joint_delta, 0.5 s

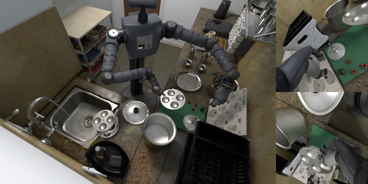R joints 73 22 -105 121 11 -72 -98, 493 51 168, 84 54 -1, 4 -8 -100, 0, tips 16 42 123, 21 54 125, 4 51 125, -12 49 120, -27 57 108. L joints 80 53 -80 62 108 -60 -43, 656 360 194, 0 0 -100, -70 71 0, 34, tips 15 -22 124, 24 -71 125, 6 -71 125, -10 -40 66, -21 -39 59. Torso joints 771. Base. Camera 1012 -303 1028, -56 16 -81, 26 96 1

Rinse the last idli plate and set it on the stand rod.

R515432511438570488468500t505539475i498476486m502488493r500497498l500501500 L499500501497502499497499t500500500i500500500m500500500r500500500l500500500 B500500500
